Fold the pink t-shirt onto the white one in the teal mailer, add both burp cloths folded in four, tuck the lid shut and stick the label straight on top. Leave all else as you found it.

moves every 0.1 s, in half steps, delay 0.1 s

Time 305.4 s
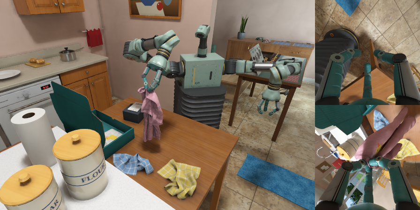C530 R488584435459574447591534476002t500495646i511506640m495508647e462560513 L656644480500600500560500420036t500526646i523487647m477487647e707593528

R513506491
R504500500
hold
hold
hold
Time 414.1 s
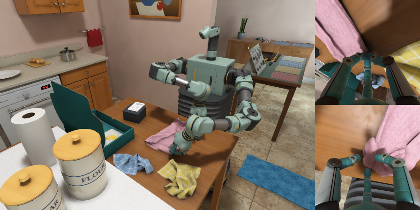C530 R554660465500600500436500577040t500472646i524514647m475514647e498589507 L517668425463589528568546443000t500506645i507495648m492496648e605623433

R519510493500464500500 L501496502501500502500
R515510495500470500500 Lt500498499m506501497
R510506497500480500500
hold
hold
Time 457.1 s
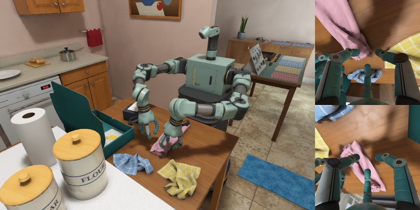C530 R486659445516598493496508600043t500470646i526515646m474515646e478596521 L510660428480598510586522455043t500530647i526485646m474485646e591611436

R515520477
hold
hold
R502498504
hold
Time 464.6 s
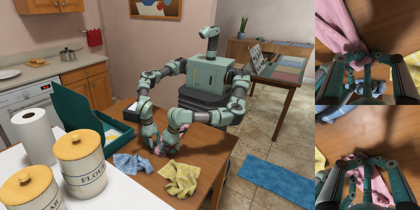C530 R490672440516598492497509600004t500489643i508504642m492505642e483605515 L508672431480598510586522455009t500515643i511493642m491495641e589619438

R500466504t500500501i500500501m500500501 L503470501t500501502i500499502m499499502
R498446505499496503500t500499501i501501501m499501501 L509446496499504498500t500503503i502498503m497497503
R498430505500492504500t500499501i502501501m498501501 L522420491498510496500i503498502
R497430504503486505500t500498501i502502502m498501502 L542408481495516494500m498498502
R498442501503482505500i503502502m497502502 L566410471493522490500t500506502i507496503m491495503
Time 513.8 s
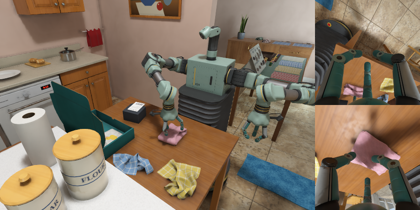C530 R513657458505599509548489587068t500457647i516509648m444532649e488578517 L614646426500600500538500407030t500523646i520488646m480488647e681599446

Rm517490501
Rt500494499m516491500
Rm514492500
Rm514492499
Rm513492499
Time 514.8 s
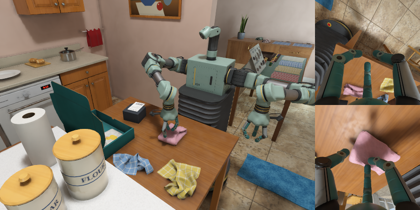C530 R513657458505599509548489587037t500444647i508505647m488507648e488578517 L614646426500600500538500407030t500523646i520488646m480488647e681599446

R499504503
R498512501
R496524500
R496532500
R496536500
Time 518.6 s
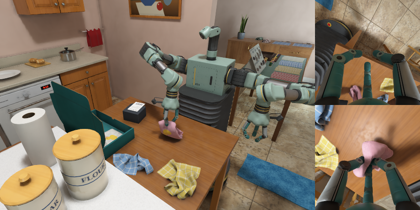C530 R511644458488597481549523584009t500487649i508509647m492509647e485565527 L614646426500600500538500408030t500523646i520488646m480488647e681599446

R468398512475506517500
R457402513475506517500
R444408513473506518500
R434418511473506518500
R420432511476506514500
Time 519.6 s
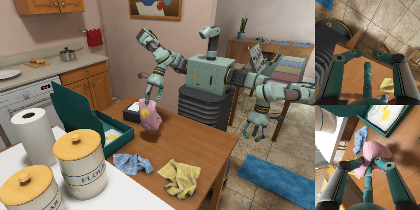C530 R484615461466582454547558567009t500487649i508509647m492509647e479550551 L614646426500600500538500407030t500523646i520488646m480488647e680599446

R394480502487504509500e468518534
R393484500487504509500e466524530
R392490498487504506500e467530523
R392494494487504506500
R394498488490502507500
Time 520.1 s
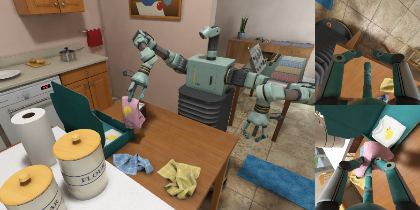C530 R462611460460576448545566560009t500487649i508509647m492509647e472553559 L614646426500600500538500407030t500523646i520488646m480488647e681599446

R394500486490502507500
R394504481492500506500
R394506477492500506500
R397510473492500506500
R401512471492500506500
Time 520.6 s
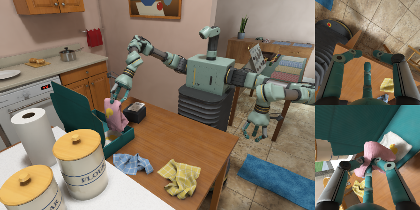C530 R440612456457571444543571556009t500487649i508509647m492509647e466561560 L614646426500600500538500407030t500523646i520488646m480488647e681599446

R416512475492500506500
R435510481
R461506488
hold
hold
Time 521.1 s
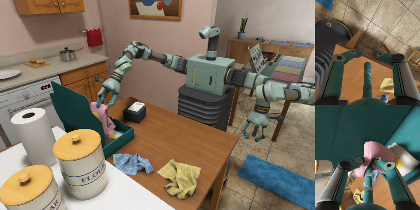C530 R425615451455567442541574554009t500487649i508509647m492509647e464569556 L614646426500600500538500407030t500523646i520488646m480488647e681599446

R499498503498500501500
hold
hold
hold
hold
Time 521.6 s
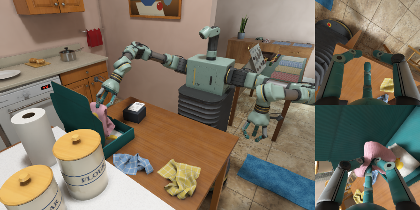C530 R425615451455567441541574553009t500487649i508509647m492509647e463570555 L614646426500600500538500407030t500523646i520488646m480488647e681599446

hold
hold
hold
hold
hold
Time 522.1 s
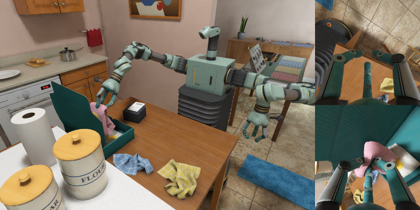C530 R425615451455567441541574553009t500487649i508509647m492509647e463570555 L614646426500600500538500407030t500523646i520488646m480488647e681599446

hold
hold
hold
hold
hold
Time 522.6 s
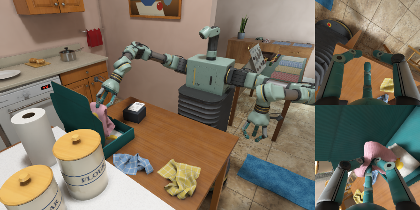C530 R425615451455567441541574553009t500487649i508509647m492509647e463570555 L614646426500600500538500407030t500523646i520488646m480488647e681599446

hold
hold
hold
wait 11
R497500499496502502500
R492506493494502505500
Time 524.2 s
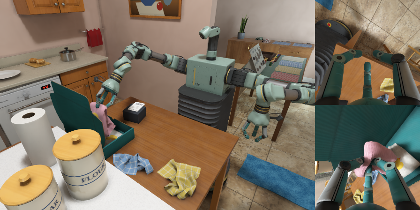C530 R425615451455567441541574553009t500487649i508509647m492509647e463570555 L614646426500600500538500407030t500523646i520488646m480488647e681599446

R487514487487504509500
R480520483484504513500
R479526481480504514500
R479530481480504514500
R484534481480502514500e492538484
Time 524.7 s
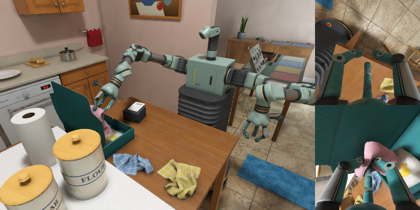C530 R421618447448558437536582545009t500487649i508509647m492509647e462573554 L614646426500600500538500407030t500523646i520488646m480488647e681599446

R485534483484502513500
R486536485486502512500
R487536487489502510500
R489540487488502508500
R491538491488502508500
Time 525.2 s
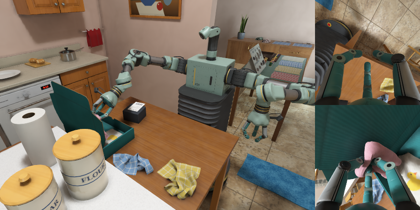C530 R417626443443547432530588536009t500487649i508509647m492509647e461581552 L614646426500600500538500407030t500523646i520488646m480488647e681599446

R493534495490502507500
R495526498
R497516499496500504500
hold
hold
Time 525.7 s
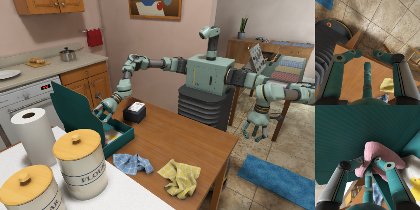C530 R416632441441541431526591531009t500487649i508509647m492509647e459589551 L614646426500600500538500407030t500523646i520488646m480488647e681599446

hold
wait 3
R500506504
R503514505502500499500
R506526513503500496500
R512532519504500496500
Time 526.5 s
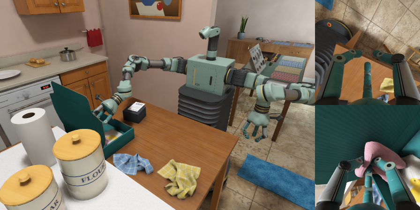C530 R416634442441541431526591531009t500487649i508509647m492509647e459590551 L614646426500600500538500407030t500523646i520488646m480488647e681599446

R520530530506500495500e496500509
R528522538506500495500
R532512542506500495500
R531510545506502495500
R531506545508500494500
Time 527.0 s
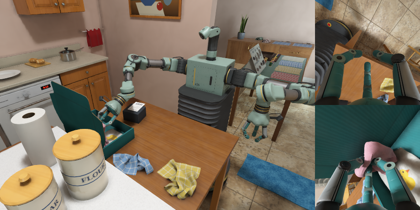C530 R421639448442546432530589535009t500487649i508509647m492509647e457590554 L614646426500600500538500407030t500523646i520488646m480488647e681599446

R533506544508500494500
R532506546508500494500
R533504544507500492500e497480521
R529504539508500494500
R522500531506500495500
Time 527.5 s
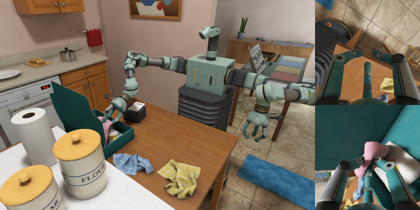C530 R428641457445552435534585540009t500487649i508509647m492509647e456585561 L614646426500600500538500407030t500523646i520488646m480488647e681599446

R514500520
hold
hold
hold
hold
R504498509
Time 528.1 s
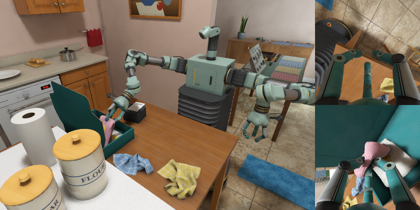C530 R430642459445554436535584541009t500487649i508509648m492509647e456584563 L614646426500600500538500407030t500523646i520488646m480488647e681599446

R508500516501500497500
R514504524503500496500
R520508530504500496500
R523512533504500496500
R523514533504500496500
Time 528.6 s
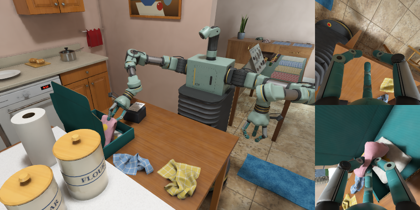C530 R432643463446556437537583543009t500487649i508509648m492509647e455584565 L614646426500600500538500407030t500523646i520488646m480488647e681599446

R523516533506500495500
R522520531506500495500
R521522532506500495500e499498507
R519524529506500495500
R516522523
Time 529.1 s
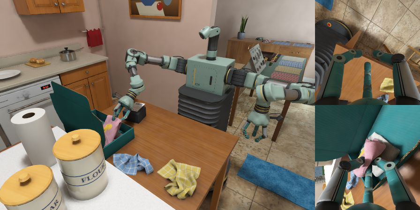C530 R437647469448561440539580546009t500487649i508509648m492509647e455584568 L614646426500600500538500407030t500523646i520488646m480488647e681599446

R513518518504500498500
R508512512504500498500
hold
hold
hold
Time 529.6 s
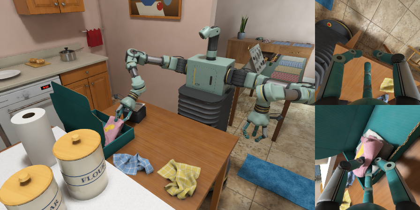C530 R439651472449563441541578548009t500487649i508509648m492509648e454584569 L614646426500600500538500407030t500523646i520488646m480488647e681599446

hold
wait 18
R496500497503500496500
R491502491506500495500
R488504486509500491500
R487504484511500490500
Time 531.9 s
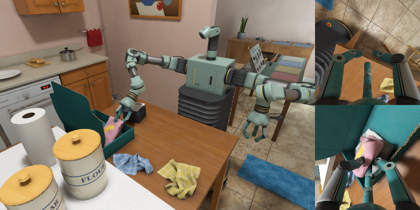C530 R438651471451565443542576550009t500488648i508509648m492509648e455584568 L614646426500600500538500407030t500523646i520488646m480488647e681599446

R492502488
hold
hold
hold
hold
hold
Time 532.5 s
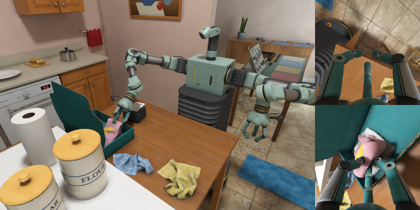C530 R437652469453569445545572553009t500488648i508509648m492509648e455583565 L614646426500600500538500407030t500523646i520488646m480488647e681599446

Rt500491498i505498499m495499499
Rt500490497
Rt500486499
Rt500480501
Rt500478502
Rt500478500
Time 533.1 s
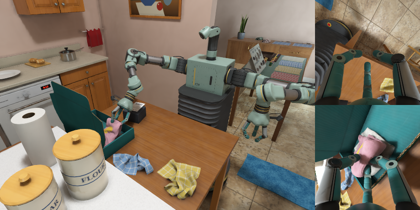C530 R437652469453569445545572553026t500467648i513508647m487508647e455583565 L614646426500600500538500407030t500523646i520488646m480488647e681599446

Rt500481499
hold
hold
hold
hold
R499498503505500497500
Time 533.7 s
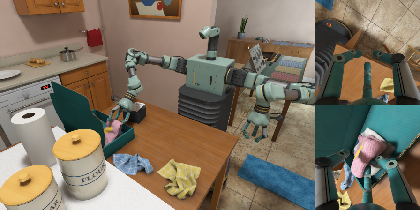C530 R437652469453569445545572553041t500444647i513508647m487508647e455583565 L614646426500600500538500407030t500523646i520488646m480488647e681599446

R500498504510500493500
R503496505517500485500e504496487
R504494509523500479500
R507494510528500475500
R508494512528500475500
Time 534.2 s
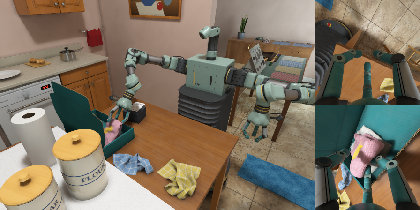C530 R437652470459578453551562559041t500444647i513508647m487508647e456582564 L614646426500600500538500407030t500523646i520488646m480488647e681599446

R512492514529500474500
R513490516530500476500
R514484520530500476500
R518478522528500475500
R517470521523500479500
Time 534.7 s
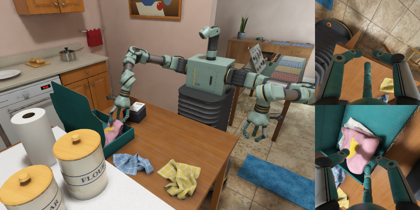C530 R440651473474592471560539570042t500444647i513508647m487508647e459578559 L614646426500600500538500407030t500523646i520488646m480488647e681599446

R515464517517500485500
R511460513511500490500
R505456511508500494500
R504460507
R501468506
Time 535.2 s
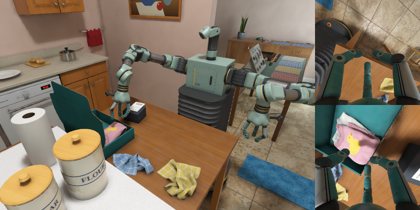C530 R442644476483597481563526573042t500444647i513508647m487508647e461574556 L614646426500600500538500407030t500523646i520488646m480488647e681599446

R502480504501500497500
hold
hold
hold
hold
R495500498500498500500t500508500i515509500m484508500
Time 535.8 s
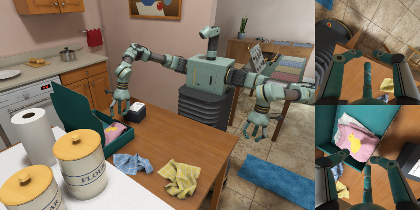C530 R443641476484597482563524574042t500444647i513508647m487508647e462572556 L614646426500600500538500407030t500523646i520488646m480488647e681599446

R489504492502498499500t500512500
R485508483504496498500t500512500m487507500
R479514477504496496500t500512500
R478518473506494495500t500512500
R478522473508494494500t500506498i492495497m508495497
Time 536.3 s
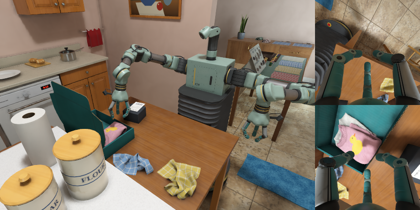C530 R440642473486598483562522575055t500458647i527516647m472516647e463574552 L614646426500600500538500407030t500523646i520488646m480488647e681599446

R479526477508494494500t500503500i501500500m500501500
R481530480506496495500t500502500m498501500
R485534483504498496500
R488536486504498498500
R490538489504500498500
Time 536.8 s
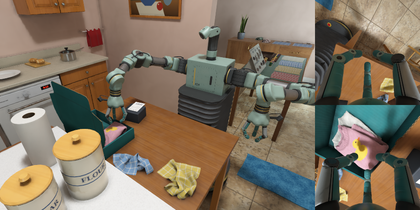C530 R436649468491599488561515578049t500466647i528516647m472516646e465581542 L614646426500600500538500407030t500523646i520488646m480488647e681599446

R491540491504500498500
R493540495
R496540496502500499500
R497542499
R497540499
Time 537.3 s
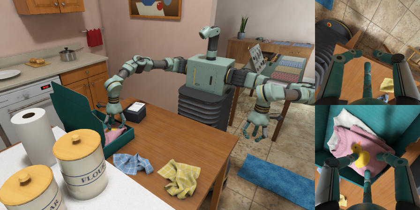C530 R434657466492599490561512579050t500467647i528516647m471516646e467588536 L614646426500600500538500407030t500523646i520488646m480488647e681599446

R498536501
R499526503
R500516504
Rm500500501
Ri500501500
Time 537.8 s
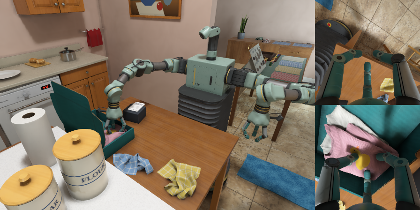C530 R434664465492599490561512579049t500467647i528516647m472516646e467592535 L614646426500600500538500407030t500523646i520488646m480488647e681599446

hold
Rm499501501
Ri501501500
hold
R498504501m499502501
R497504499498500501500i501502501
R493504495496500502500
R490504489494500505500
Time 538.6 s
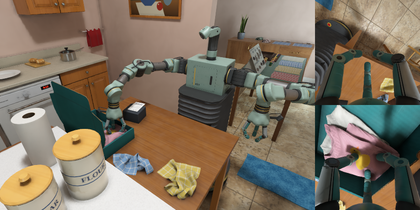C530 R434664465492599490561513579050t500467647i528517646m472517647e467593535 L614646426500600500538500407030t500523646i520488646m480488647e681599446

R486504485492500506500
R485504483492500506500m498499500
R485506483492500506500i501499500m498497500
R487506487494500505500i501498500
R491506491496500504500m498498501
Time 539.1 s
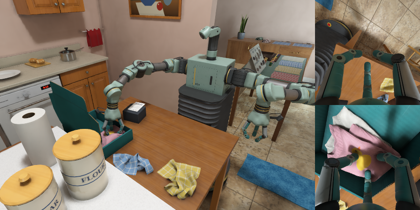C530 R431664461489598485560518578051t500467647i529518647m472518646e467594534 L614646426500600500538500407030t500523646i520488646m480488647e681599446

Rm498498501
hold
hold
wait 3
R503506505
R505504511502500499500
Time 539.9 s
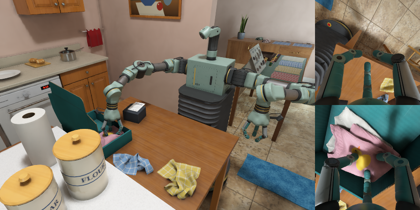C530 R430664460488598484560521578050t500467647i529516646m471516646e468595533 L614646426500600500538500407030t500523646i520488646m480488647e681599446

R510504515505500497500
R513504522507500496500m498501501
R517504525508500494500t500501500m499503501
R518502527508500494500
R514500524508500494500i500502501m499505502
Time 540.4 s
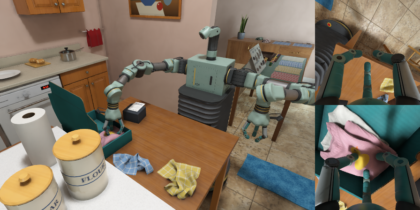C530 R432664463490599487560517578049t500467647i529515646m471514646e467594534 L614646426500600500538500407030t500523646i520488646m480488647e681599446

R513500521
Ri500502501m499504501
Ri500502500
R503500505502500499500m500503500
R503500505
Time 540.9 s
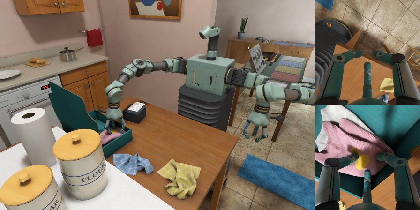C530 R434664465492599490560513579050t500467647i528516647m471517648e466592536 L614646426500600500538500407030t500523646i520488646m480488647e681599446

Ri501502500
Rm500502499
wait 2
R500494504i500501500
R500488504m499501500
R502484504
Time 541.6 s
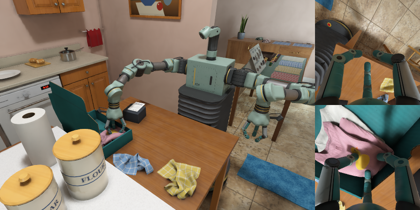C530 R434664465492599490560512579051t500467647i529517647m471517646e467593535 L614646426500600500538500407030t500523646i520488646m480488647e681599446

R502482504
Ri500499500m500499500
hold
hold
R500496504m501499500
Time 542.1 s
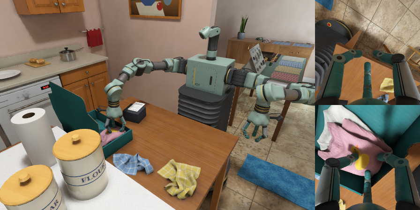C530 R434662465492599490560512579051t500467647i529517647m471517646e467591535 L614646426500600500538500407030t500523646i520488646m480488647e681599446

R498496501498500501500
R495496498496500502500
R491496491495500503500
R487498487494500505500
R485498483492500506500
R485498483490500507500
